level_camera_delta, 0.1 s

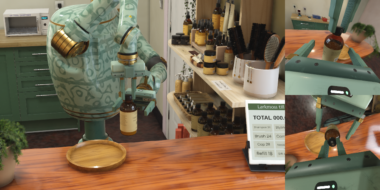R -50 513 1412, 0 100 -1, 99 0 17, 24. L -43 572 1426, -34 14 -93, -94 1 34, 109. Camera 698, 0 34 94, 100 0 0

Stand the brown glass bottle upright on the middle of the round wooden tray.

R479500464499501501476 L507500518500500500500
